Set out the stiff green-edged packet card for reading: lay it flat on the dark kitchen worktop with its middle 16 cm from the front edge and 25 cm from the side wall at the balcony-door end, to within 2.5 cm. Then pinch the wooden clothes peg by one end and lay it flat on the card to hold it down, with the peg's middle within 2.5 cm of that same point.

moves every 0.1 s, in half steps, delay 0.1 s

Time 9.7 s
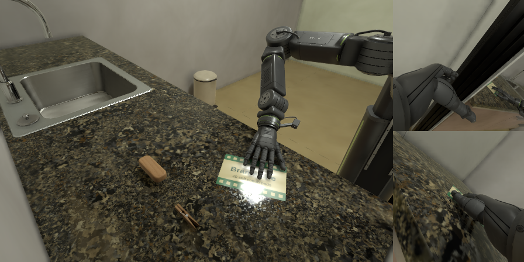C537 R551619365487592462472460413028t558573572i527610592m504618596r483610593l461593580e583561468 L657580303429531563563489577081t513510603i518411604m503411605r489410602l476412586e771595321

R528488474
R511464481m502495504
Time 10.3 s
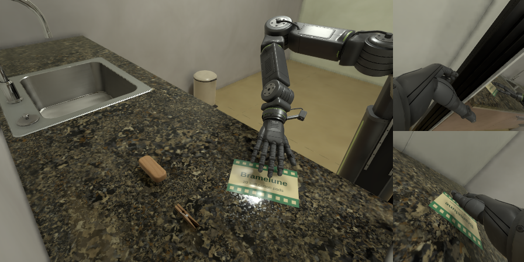C537 R549605360489593464475462411026t558573572i527609592m506615598r483610592l461593580e578545463 L657580302429531563563489577081t513510603i518411604m503411605r489410602l476412586e771595321

R487456478
hold
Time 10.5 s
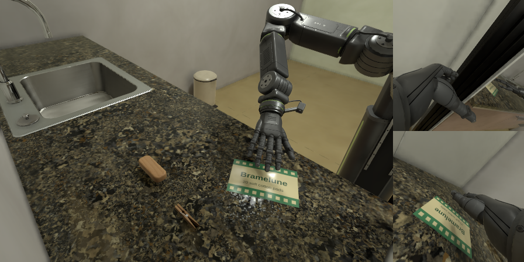C537 R546600358490593464475463411028t558573572i527610591m505617597r483611592l461593580e577539460 L657580302429531563563489577081t513510603i518411604m503411605r489410602l476412586e771595321

hold
hold
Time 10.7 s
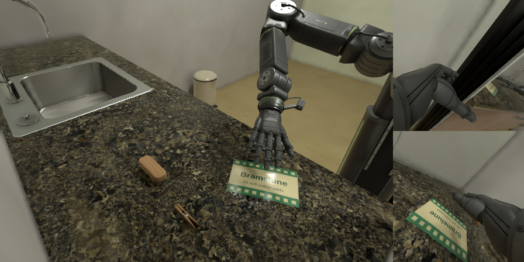C537 R546599358490593464475462411028t558573572i527610591m505617597r483611592l461593580e577538459 L657580302429531563563489577081t513510603i518411604m503411605r489410602l476412586e771595321

hold
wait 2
R512508500
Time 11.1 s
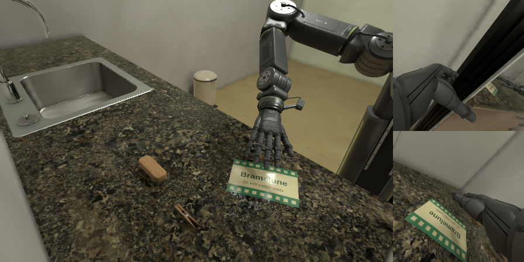C537 R546599358490593463475462411028t558573572i527610591m505617597r483611592l461593580e577538460 L657580302429531563563489577081t513510603i518411604m503411605r489410602l476412586e771595321

hold
hold
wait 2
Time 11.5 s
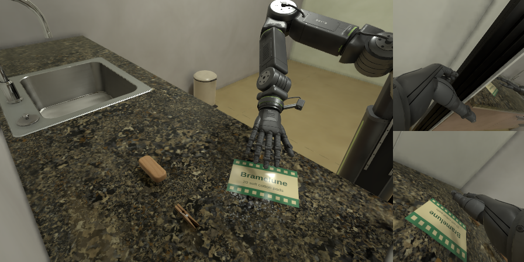C537 R546599358490593463475462411028t558573573i527610591m505617597r483611592l461593580e577538460 L657580302429531563563489577081t513510603i518411604m503411605r489410602l476412586e771595321

Rt503492506i497497503m499494504r500499501
Rt502468520i492491507m498467510r501483507l502493504
Rt484441531i489484510m499431495r506443504l509468508
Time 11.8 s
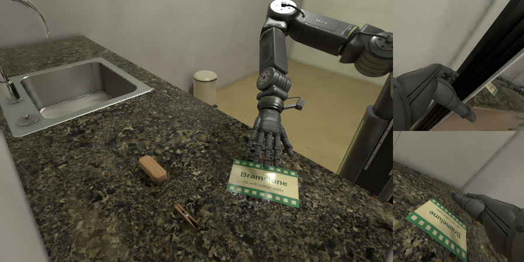C537 R546599358490593463475462411030t560564580i524607594m504607602r483607595l462592581e577538460 L657580302429531563563489577081t513510603i518411604m503411605r489410602l476412586e771595321

Rt457429525i490483510m501429465r509427475l518444491
R512508498t458446513i493487506m502455460r507445457l518450469
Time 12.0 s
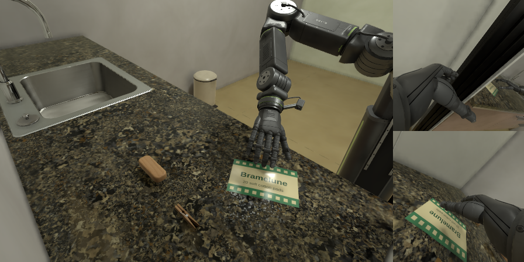C537 R546599358490593463475462411039t546521603i517596601m504550593r488555596l465558587e577538460 L657580302429531563563489577081t513510603i518411604m503411605r489410602l476412586e771595321

Rt467468500r503478461l517475463
Rm500498491l506496478
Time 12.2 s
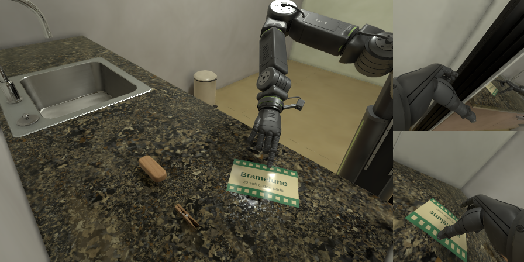C537 R546599358490593463475462411056t519495605i514590604m505537568r492534562l482533558e577538460 L657580302429531563563489577081t513510603i518411604m503411605r489410602l476412586e771595321

Rt493494498m500499495r500500495l500500492
R509508495t497505500i499492501m500500496r500500498
